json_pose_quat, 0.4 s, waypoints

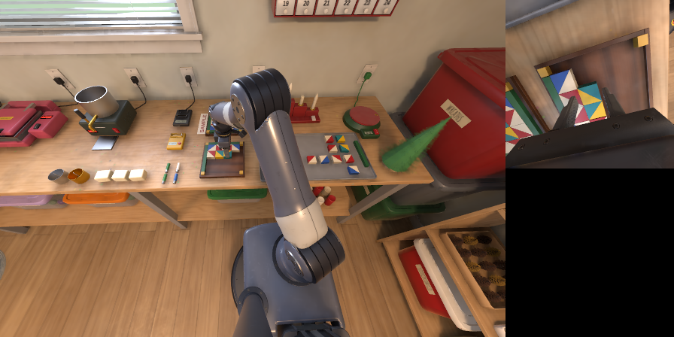R 528 248 49, 0 0 -100, -100 2 0, 48. Base. Camera 11 151 687, 54 -3 -84, -5 -100 0
{"arm": {"position": [0.528, 0.248, 0.049], "rotation": [0.002, -0.701, 0.713, -0.001], "gripper": 0.048}, "base": [0.000, 0.000, 0.000]}

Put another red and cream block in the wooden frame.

{"arm": {"position": [0.510, 0.100, 0.068]}}
